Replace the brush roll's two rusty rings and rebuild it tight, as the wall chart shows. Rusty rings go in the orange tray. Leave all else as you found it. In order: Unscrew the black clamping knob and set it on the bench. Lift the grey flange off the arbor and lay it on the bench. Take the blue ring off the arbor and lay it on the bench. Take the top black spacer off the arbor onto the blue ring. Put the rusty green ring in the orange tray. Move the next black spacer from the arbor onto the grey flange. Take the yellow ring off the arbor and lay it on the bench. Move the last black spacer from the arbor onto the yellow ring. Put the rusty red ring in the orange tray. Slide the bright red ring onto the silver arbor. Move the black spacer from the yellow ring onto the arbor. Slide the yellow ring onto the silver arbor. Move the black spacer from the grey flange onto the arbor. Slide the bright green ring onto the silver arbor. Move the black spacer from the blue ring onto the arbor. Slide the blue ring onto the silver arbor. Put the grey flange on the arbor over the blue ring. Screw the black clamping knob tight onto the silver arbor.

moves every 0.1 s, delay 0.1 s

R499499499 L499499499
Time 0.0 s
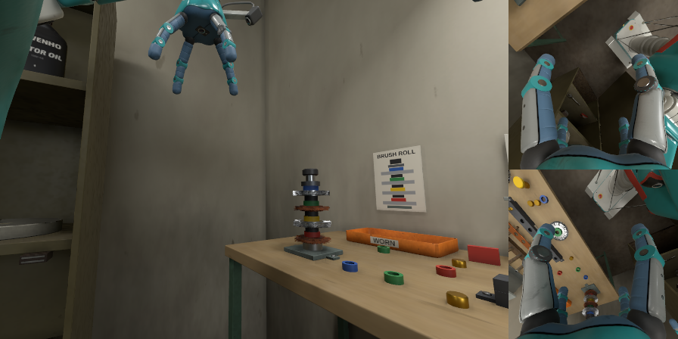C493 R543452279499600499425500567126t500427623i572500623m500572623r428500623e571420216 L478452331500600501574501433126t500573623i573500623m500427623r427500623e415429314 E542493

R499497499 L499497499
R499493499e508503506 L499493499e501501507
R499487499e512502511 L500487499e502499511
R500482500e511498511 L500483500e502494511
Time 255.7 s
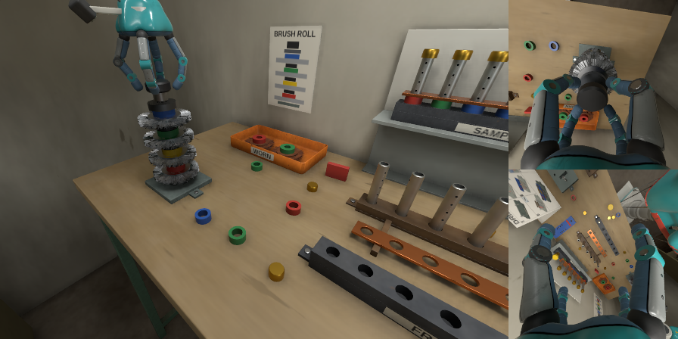C532 R593435253499600499411500546126t500427623i572500623m500572623r428500623e616414194 L455517355500600500402500481052t500533623i532500623m500468623r467500623e400443314 E528531

hold
Lt500496500i495500500m500505500r506500500
hold
L499498499500501500500t500496500i495500500m500505500r506500500
Lt500496501i495500500m500505500r506500500
Lt500496500i495500500m500505500r506500500
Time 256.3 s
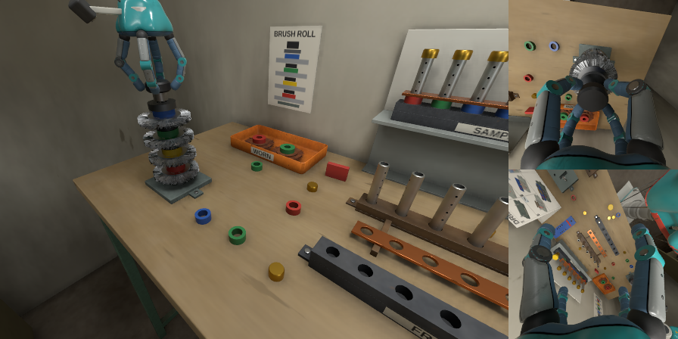C532 R593435253499600499411500546126t500427623i572500623m500572623r428500623e616414194 L455517355500600500402500482044t500529623i528500623m500472623r472500624e400443314 E528531

L500499500500504500500t500495500i495500500m500501500r506500500
L500499500500523500500t500495500i500500499r501500500
L500499499500544499500t500499500i498500499m500503499r503500499
L500499499500554499500t500494497i488500495m500513495r513500494e499501500
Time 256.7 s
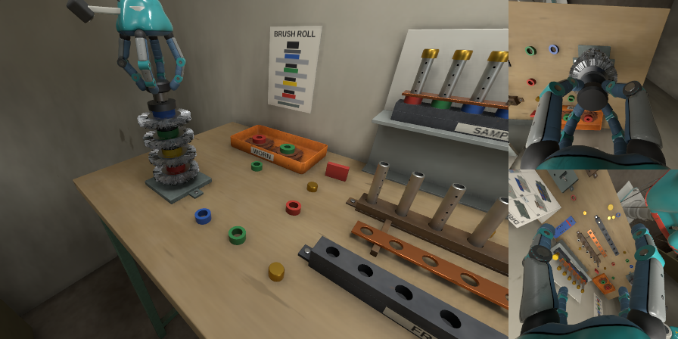C532 R593435253499600499411500546126t500427623i572500623m500572623r428500623e616414194 L455517355500600500400500496039t500525623i526500624m500473624r475500624e400444314 E528531

L500499499501556499500t500488494i479500492m500522491r522500490
L500499499501556499500i481500493m500520492
L500498499500556499500i482500493r520500491
L500498499500555499500
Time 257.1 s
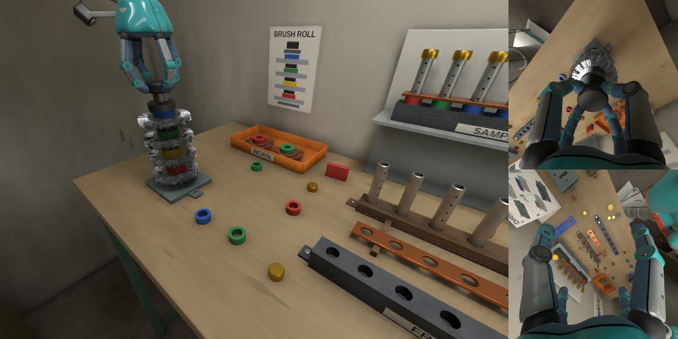C532 R593435253499600499411500546126t500427623i572500623m500572623r428500623e616414194 L455517355500600500428500570035t500524623i525500623m500475623r476500623e399445314 E528531

L500499499501556499500e499501500
L499498499501556499500
L499498499501556499500
L499499499500556499500t500488495i481500492m500520491r521500490
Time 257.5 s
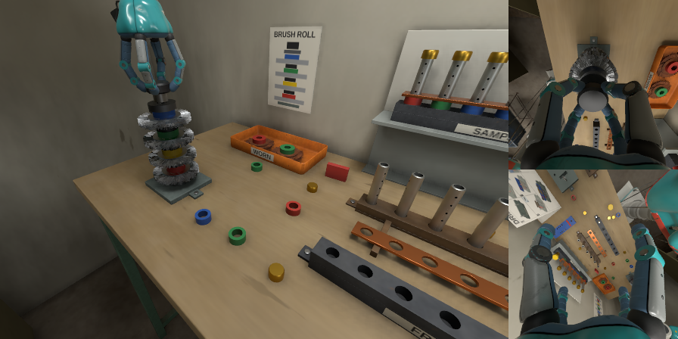C532 R593435253499600499411500546126t500427623i572500623m500572623r428500623e616415194 L455518355500600500502500600035t500524623i524500623m500475623r476500623e399446314 E528531

L499499499500556499500i480500492m500521491r522500490
L499498499500556499500t500487494i479500491m500522490r524500489e499499499
L499498499501556499500t500485493i477500489m500524488r526500487
L499499499501556499500t500484493i476500489m500525488r527500486
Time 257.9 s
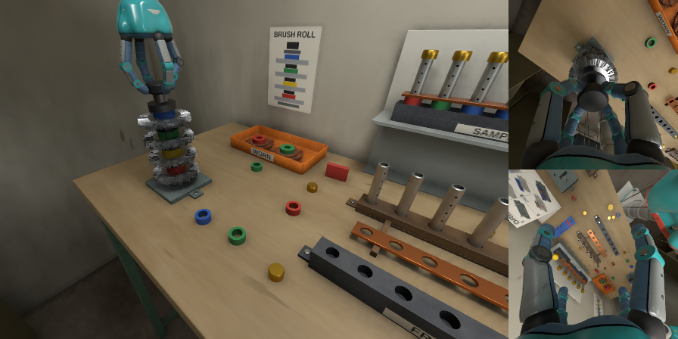C532 R593435253499600499411500546126t500427623i572500623m500572623r428500623e616415194 L455518355500600500575501566035t500524623i524500623m500475623r476500623e398448314 E528531

L499498499500556499500
L499498499500556499500
L499499499500556499500
L499499499500556499500e500500500
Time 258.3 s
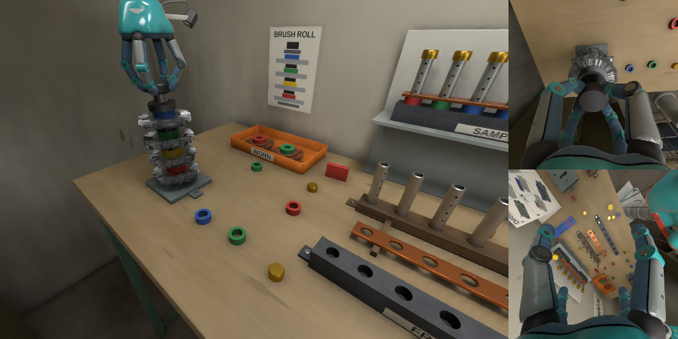C532 R593435253499600499411500546126t500427623i572500623m500572623r428500623e616415194 L455518355499600500600501490035t500524623i524500623m500475623r476500623e398449314 E528531

L499498500500556499500
L499498500500556499500
L499499500500556499500
L499499500500556499500
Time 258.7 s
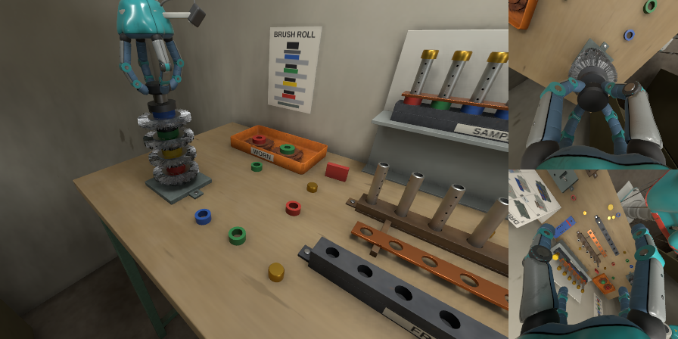C532 R593435253499600499411500546126t500427623i572500623m500572623r428500623e616415194 L455518355500600501560501420035t500524623i524500623m500475623r476500623e397450314 E528531

L499498500500556499500e500500500
L499498500500556499500
L500499500500554499500
L500499500500547499500
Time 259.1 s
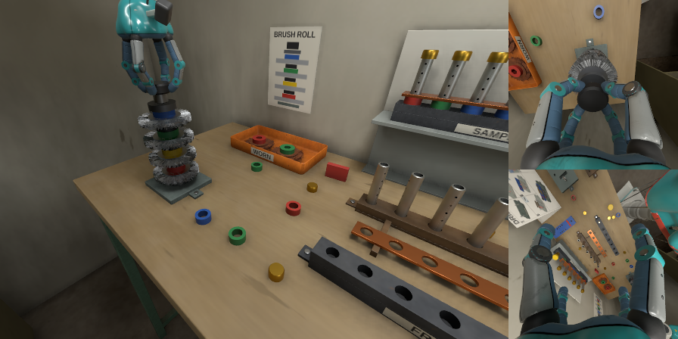C532 R593435253499600499411500546126t500427623i572500623m500572623r428500623e616415194 L455518355500600500483500402035t500524623i524500623m500475623r476500623e397451314 E528531

L500498500500536499500
L500498500500521500500
hold
hold
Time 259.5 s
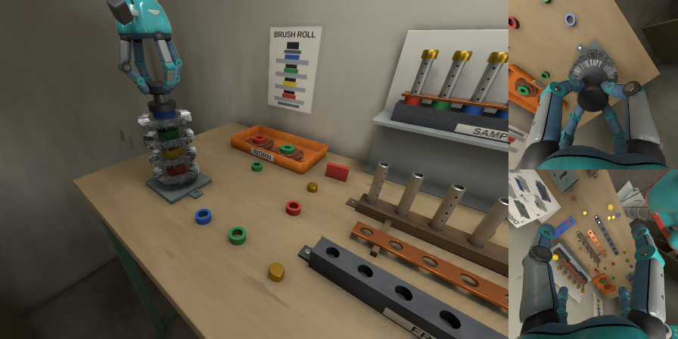C532 R593435253499600499411500546126t500427623i572500623m500572623r428500623e616415194 L455518355500600500435500424035t500524623i525500623m500475623r476500623e397452315 E528531

hold
Lt500492496i487500495m500513495r514500494
Lt500501500i499500500m500501500r501500500
Lt500502500i501500500m500499500r499500500
L500499499500495500500t500502500i503500500m500497500r498500500
L500499499500475500500t500503500i503500500m500496500r497500500
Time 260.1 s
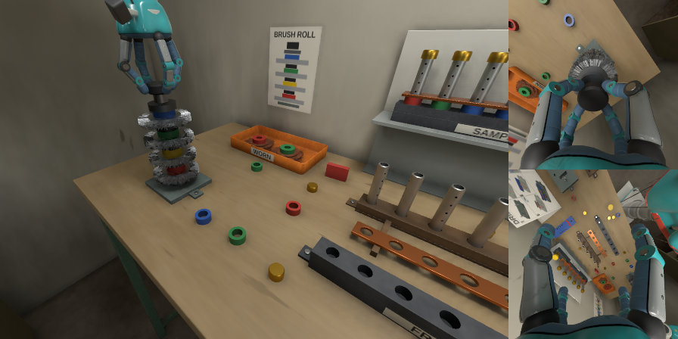C532 R593435253499600499411500546126t500427623i572500623m500572623r428500623e616415194 L455518355500600500435500424039t500526623i526500623m500474623r474500624e397452315 E528531

L499499499499453501500t500506500i506500500m500494500r492500500e502496500
L499499499499442501500t500506500r493500499
L500499499500440501500t500504500r495500499
L500499499500440501500
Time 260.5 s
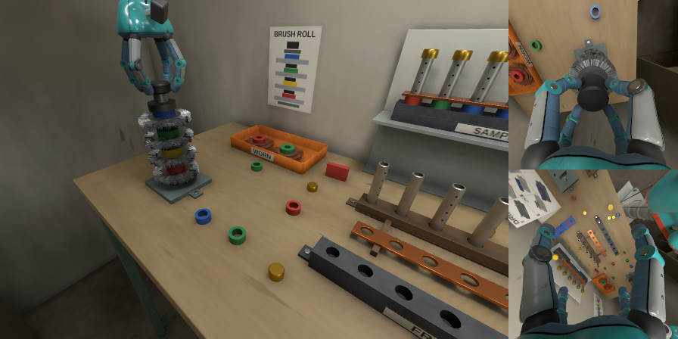C532 R593435253499600499411500546126t500427623i572500623m500572623r428500623e616415194 L455518355500600500497500400050t500532623i531500623m500469623r468500623e397451315 E528531

L500498499500439501500
L500498499499439501500e502495500
L499499499499440501500
L499499500500440501500r501500500
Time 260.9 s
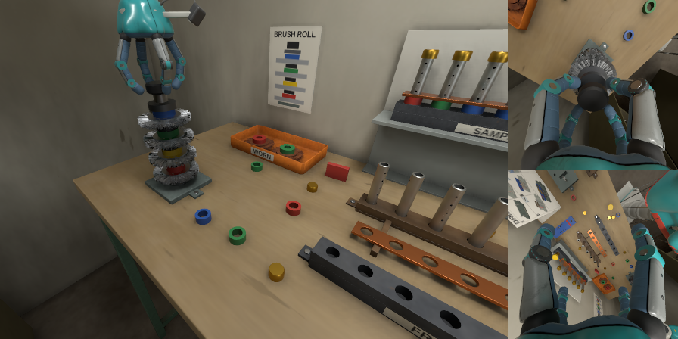C532 R593435253499600499411500546126t500427623i572500623m500572623r428500623e616415194 L455518355500600500576500435052t500533623i533500623m500468623r467500623e398450314 E528531

L499499499500439501500
L499499499500440501500
L500499499500440501500e501495499
L500498500500440501500
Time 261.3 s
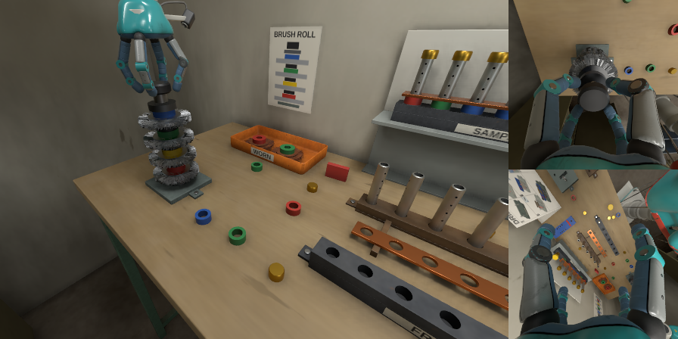C532 R593435253499600499411500546126t500427623i572500623m500572623r428500623e616415194 L455518355500600500598500518052t500533623i533500623m500468623r467500623e398449314 E528531

L500498499500440501500
L499499499499439501500
L499499499500439501500
L500498500500440501500e501495499
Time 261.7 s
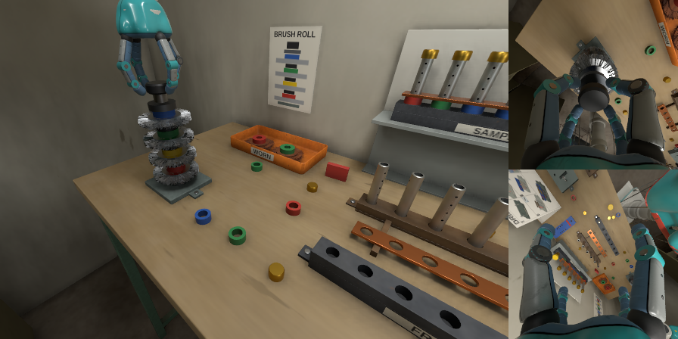C532 R593435253499600499411500546126t500427623i572500623m500572623r428500623e616415194 L455518355500600500548500588052t500533623i533500623m500468623r468500623e398448314 E528531

L500498500500440501500
L500499499500440501500
L500499499500439501500
L499499499499439501500
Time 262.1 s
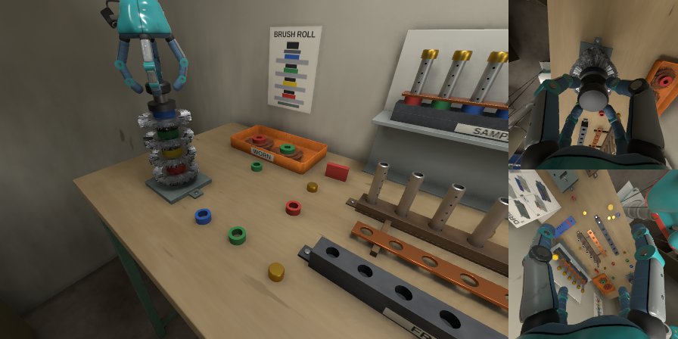C532 R593435253499600499411500546126t500427623i572500623m500572623r428500623e616414194 L455518355500600500462500593052t500533623i533500623m500468623r468500623e399446314 E528531

L499498499499440501500e501495499
L500498499500440501500
L500498500500441501500
L499499500500449500500
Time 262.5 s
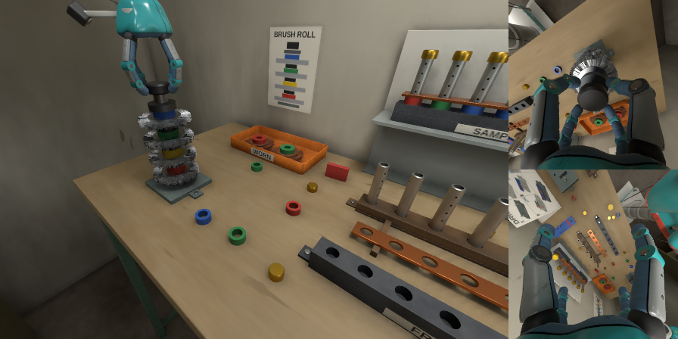C532 R593435253499600499411500546126t500427623i572500623m500572623r428500623e616415194 L455518355500600500404500529052t500533623i533500623m500468623r468500623e399445314 E528531

L499499500500461500500
L500499499500478500500
L500499499500492500500
hold
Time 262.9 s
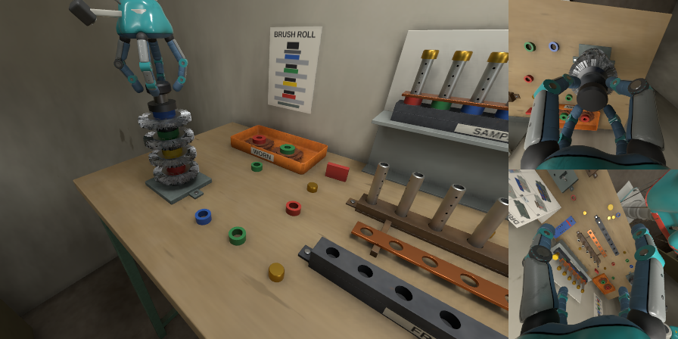C532 R593435253499600499411500546126t500427623i572500623m500572623r428500623e616415194 L455518355500600500402500482052t500533623i533500623m500468623r468500623e399444314 E528531

hold
Lt500495500i495500500m500505500r504500500
L500498499
L500498499500501500500i495500500m500505500r504500500
Lt500495500i494500500m500505500r504500500
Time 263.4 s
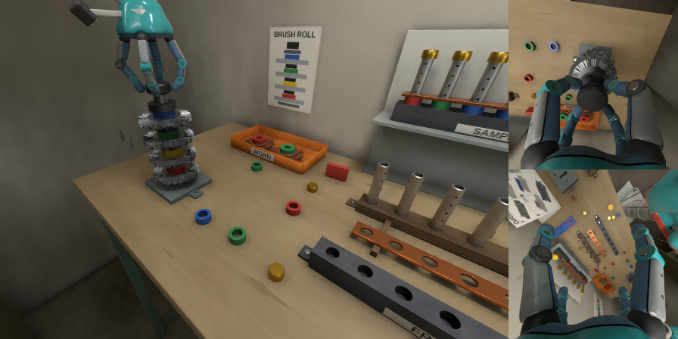C532 R593435253499600499411500546126t500427623i572500623m500572623r428500623e616415194 L455518355500600500402500482044t500529623i529500623m500471623r470500623e399444314 E528531

Lt500495500i494500500m500505500r504500500
L500499499500504500500i494500500m500505500r504500500
L500499499500521500500t500501500i500500499m500500499r504500500e501498500
L499499500500540500500t500499500i497500499m500503499r501500500
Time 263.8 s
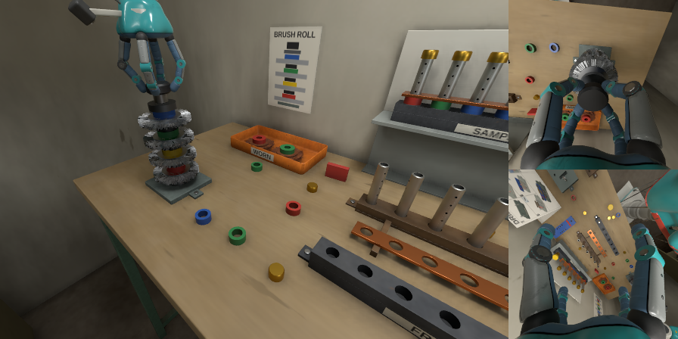C532 R593435253499600499411500546126t500427623i572500623m500572623r428500623e616415194 L455518355500600500401500489038t500525623i525500624m500474624r474500623e399444314 E528531

L499499500500549499500t500489496i484500494m500516494r514500495
L499499499501551499500t500481492i473500487m500526488r523500489
L499499499501551499500t500481491i472500486m500527487r525500488
L500499499500551499500r524500488
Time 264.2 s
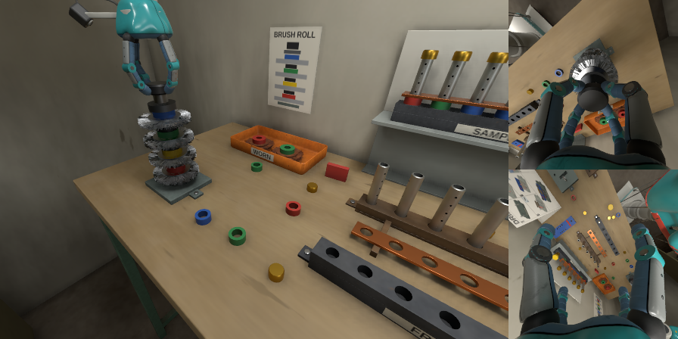C532 R593435253499600499411500546126t500427623i572500623m500572623r428500623e616415194 L455518355500600500417500556035t500524623i524500623m500475623r475500623e399445314 E528531

L500499499500551499500i474500487e501500500
L500499499501551499500
L500499499501551499500t500483492
L499499499500551499500
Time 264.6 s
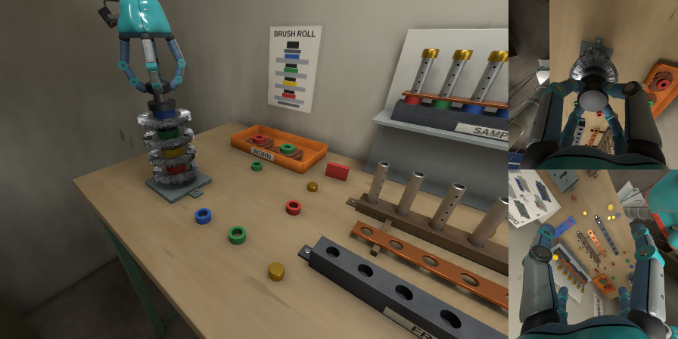C532 R593435253499600499411500546126t500427623i572500623m500572623r428500623e616414194 L455518355500600500478500597035t500524623i524500623m500475623r476500623e399446314 E528531

L499499499500551499500
L499499499501551499500t500482491i473500486m500527486r525500487
L499499499501551499500t500483492i474500487m500526487r524500488e499501500
L499499499500552499500
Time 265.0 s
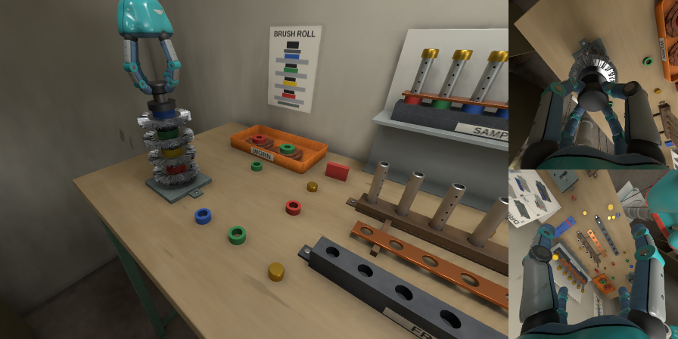C532 R593435253499600499411500546126t500427623i572500623m500572623r428500623e616414194 L455518355500600500550500587035t500524623i524500623m500475623r476500623e398447314 E528531

L499499499500551499500t500480490i471500485m500529485r527500485
L499499499500551499500t500478489i469500482m500532482r530500483
L499499499500551499500t500483491i475500487m500526487r524500487e500500500
L499499499500550499500t500480490i472500485m500528485r527500485
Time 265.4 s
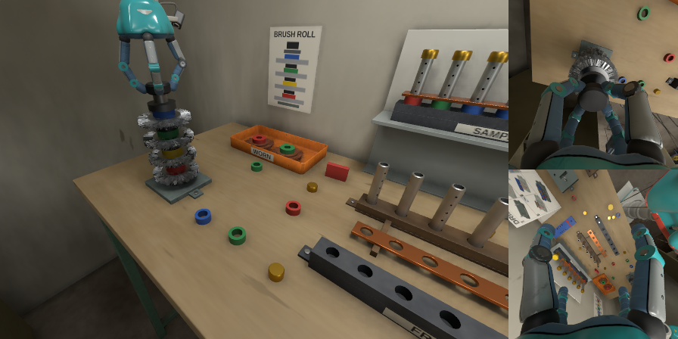C532 R593435253499600499411500546126t500427623i572500623m500572623r428500623e616415194 L455518355499600500596501529035t500524623i524500623m500476623r476500623e398449314 E528531

L499499499500543499500t500478488i469500482m500531482r530500482
L499499499500535499500t500479489i470500484m500530484r528500484
L499499499500528499500t500481491i473500486m500527486r525500486
L499499499500524499500t500479489i470500484m500530484r528500484
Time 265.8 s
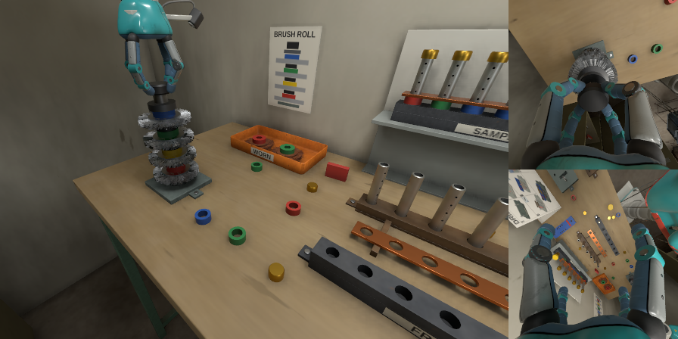C532 R593435253499600499411500546126t500427623i572500623m500572623r428500623e616415194 L455518355500600500595501470035t500524623i524500623m500476623r476500623e398449314 E528531

L499499499500523499500t500482492i475500488m500525488r524500488
L499499499500522499500
L499499499500522500500t500480490i472500485m500528485r527500485
L499499499499522500500t500481491i473500487m500526487r525500487
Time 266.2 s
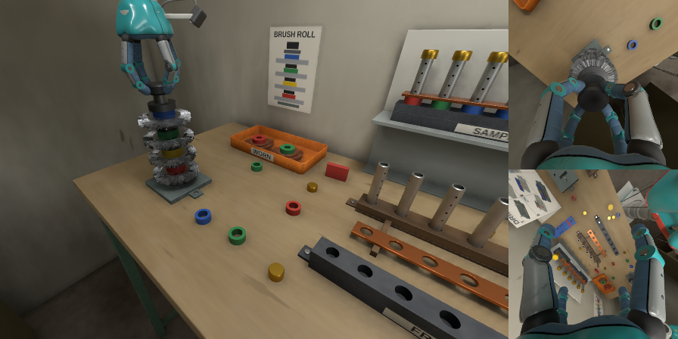C532 R593435253499600499411500546126t500427623i572500623m500572623r428500623e616415194 L455518355500600501580500441035t500524623i524500623m500476623r476500623e397450314 E528531

L499499499499523500500i473500486e501498500
L499499499500498500500t500478489i470500483m500529484r529500484
hold
hold
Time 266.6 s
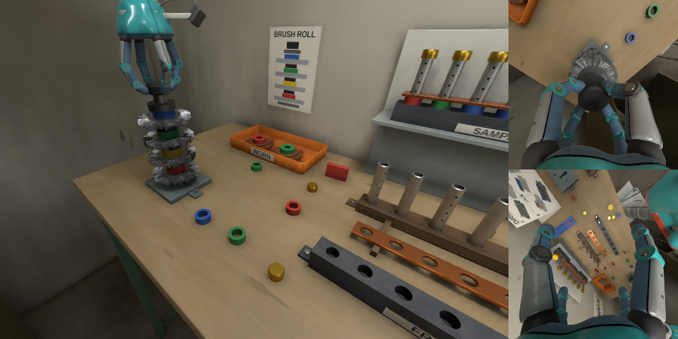C532 R593435253499600499411500546126t500427623i572500623m500572623r428500623e616415194 L455518355500600501575501434035t500525623i524500623m500476623r475500623e398449314 E528531

hold
hold
L500499499500507500500t500477487i469501482m500530483r530501482
L500499499500514500500t500474486i466501480m500533481r533501480
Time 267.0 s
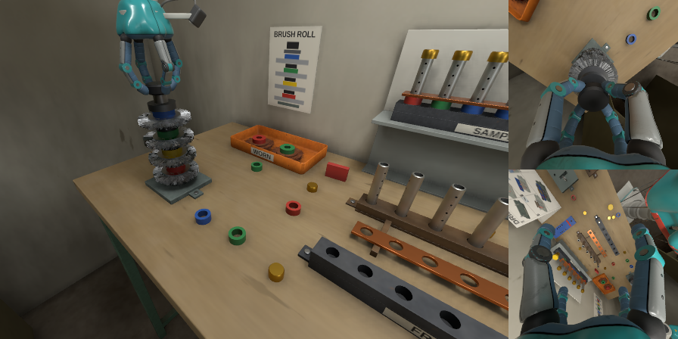C532 R593435253499600499411500546126t500427623i572500623m500572623r428500623e616415194 L455518355500600501574500433035t500525623i524500623m500476623r475500623e398449314 E528531

L500499499500517500500i466501480r533501480
L500499499500517500500i466501479r533501479
L499499499500513500500i466501479m500534480r533501479
hold
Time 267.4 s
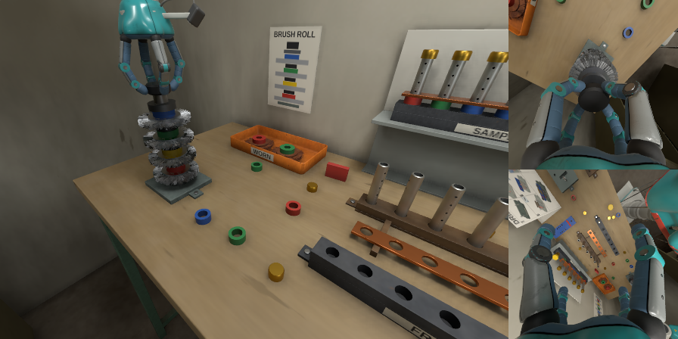C532 R593435253499600499411500546126t500427623i572500623m500572623r428500623e616415194 L456518355500600501561500421036t500523623i523500623m500473624r473500623e398450315 E528531

Lt500478487i469501481m500537478r536501479
hold
L498499499500500500500
hold
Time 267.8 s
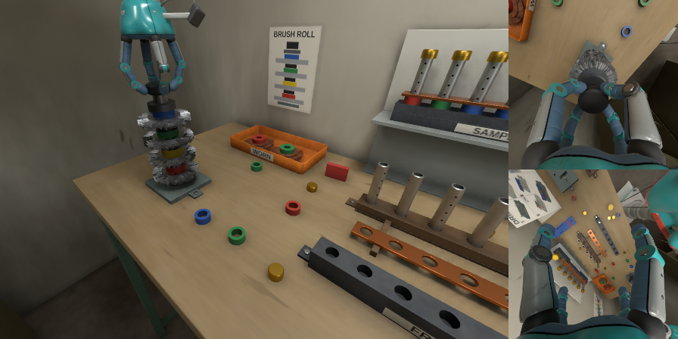C532 R593435253499600499411500546126t500427623i572500623m500572623r428500623e616415194 L456518355500600501559501419036t500522622i522500622m500473624r473500623e398450315 E528531

hold
hold
L499499499500500500500
Li470500482m499537478
Lt500479488m498537478
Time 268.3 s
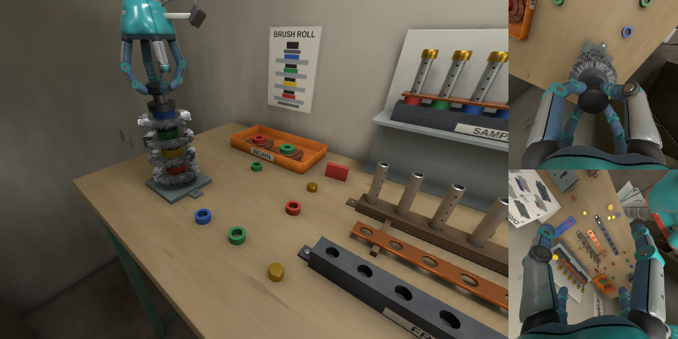C532 R593435253499600499411500546126t500427623i572500623m500572623r428500623e616415194 L456518355499600501561501420035t500522622i522500622m500473624r473500623e398450315 E528531

Li470499482m498537477r536499478
L499499499500500500500i470499482m498537477r536499478
Li470499482m498537477r536499478
Li470499482m497537477r536499478
Li470498482m497537477r536498478
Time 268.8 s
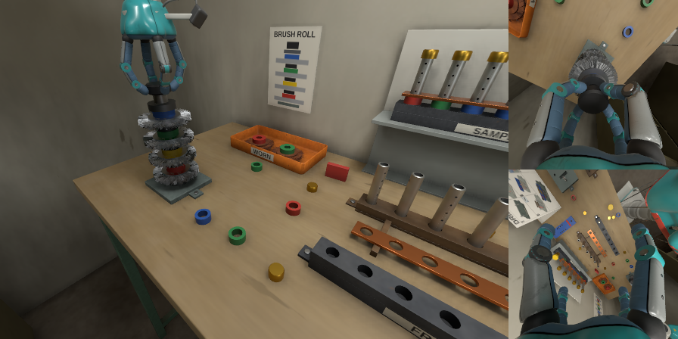C532 R593435253499600499411500546126t500427623i572500623m500572623r428500623e616415194 L456518355498600501561502421035t500522622i522500622m500473624r473500623e398450315 E528531

Li470498482m497537477r536498478
L498499499500502499500t500488494i482499492m498523490r522499490
L497498500500504499500t500499500i498500500m500503500r503500500
L495498500500505499500t500501500i501500500m500499500r499500500
Lt500502500i502500500m500498500r498500500
Lt500502499i503500499m500497499r497500499
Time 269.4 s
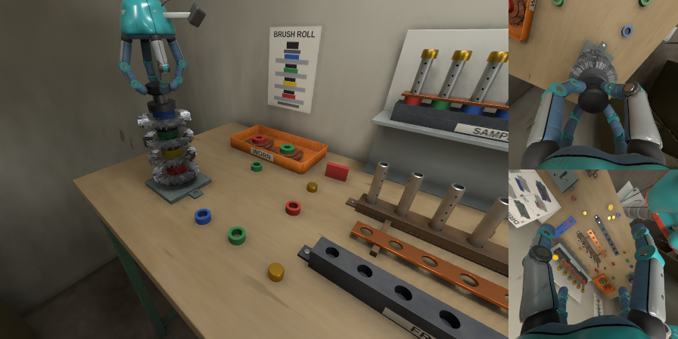C532 R593435253499600499411500546126t500427623i572500623m500572623r428500623e616415194 L456518355499600501558501419039t500524623i524500623m500472624r471500623e398450315 E528531

Lt500506499i507500499m500493499r494500499
Lt500516499i517500499m500486499r486500500
Lt500527500i528500499m500480500r479500501
L500499499t500522501i523500500m500482500r481500501
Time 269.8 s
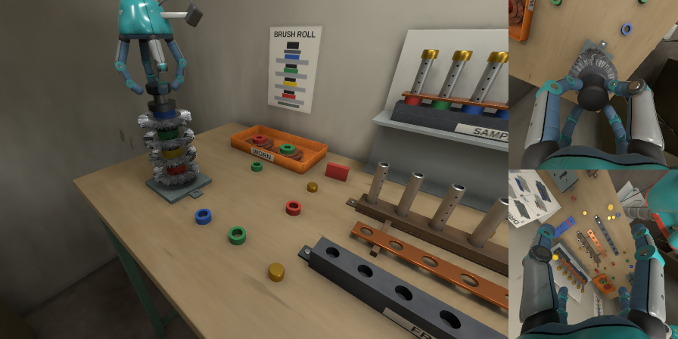C532 R593435253499600499411500546126t500427623i572500623m500572623r428500623e616415194 L455518355500600501557501418053t500532622i532500623m500465623r465500623e397450314 E528531

Lt500512500i514500500r488500500
Lt500503500i504500500
hold
hold
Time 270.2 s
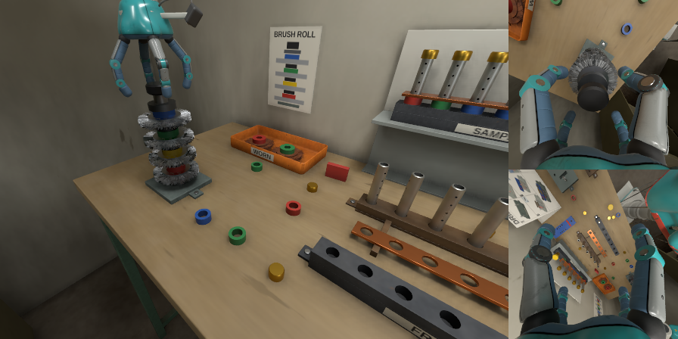C532 R593435253499600499411500546126t500427623i572500623m500572623r428500623e616415194 L455518355500600501557501418091t500553623i553500623m500448623r447500623e397450314 E528531

hold
L500494499
L500484499
L499473498500501500500
L497464495
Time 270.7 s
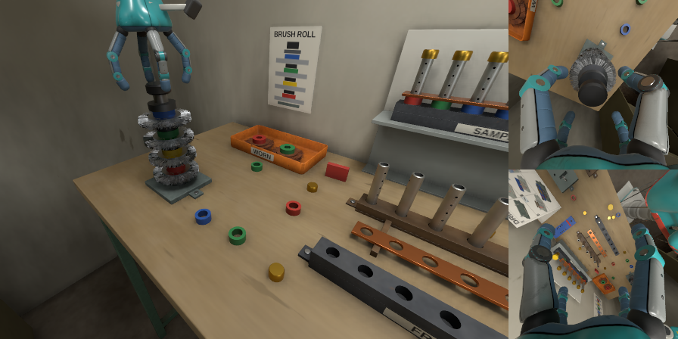C532 R593435253499600499411500546126t500427623i572500623m500572623r428500623e616415194 L455514355500600501557501418092t500553623i553500623m500448623r447500623e397449314 E528531

L492462487
L486469475
L480479465
L477487459
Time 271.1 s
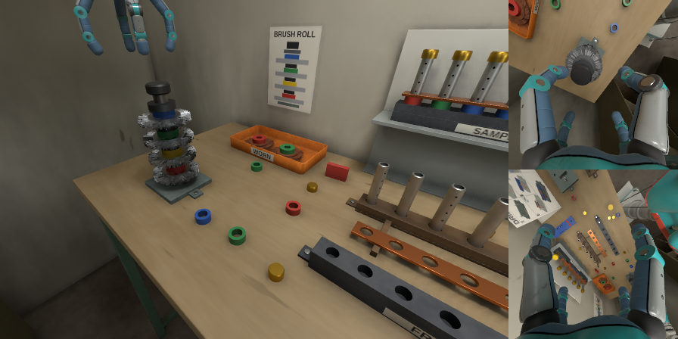C532 R593435253499600499411500546126t500427623i572500623m500572623r428500623e616415194 L451500347500600501557501418092t500553623i553500623m500448623r447500623e392444309 E528531

L479492462
L484495471499500500500
L490497482
L495498492
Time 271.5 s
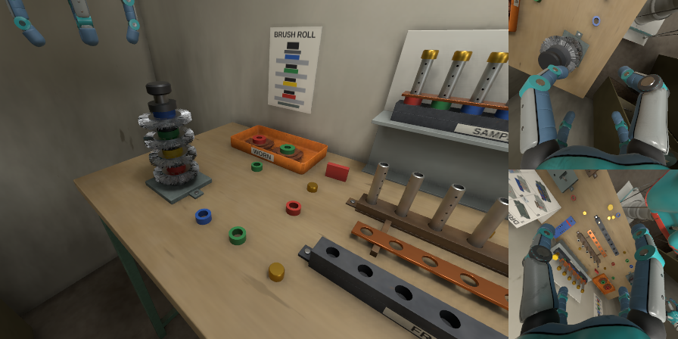C532 R593435253499600499411500546126t500427623i572500623m500572623r428500623e616415194 L443498333500600501557501418092t500553623i553500623m500448623r447500623e381443299 E528531

hold
hold
hold
hold
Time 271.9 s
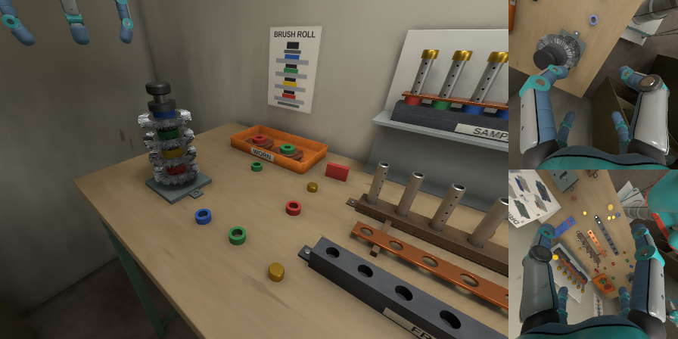C532 R593435253499600499411500546126t500427623i572500623m500572623r428500623e616415194 L442498332500600501557501418092t500553623i553500623m500448623r447500623e380443297 E528531

hold
hold
hold
L500499499
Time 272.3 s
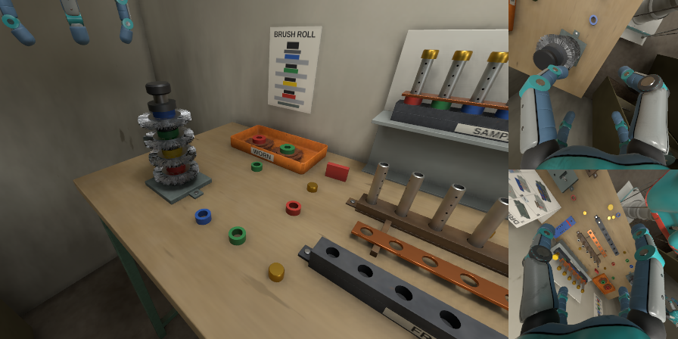C532 R593435253499600499411500546126t500427623i572500623m500572623r428500623e616415194 L443498332500600501557501418092t500553623i553500623m500448623r447500623e380443297 E528531

done
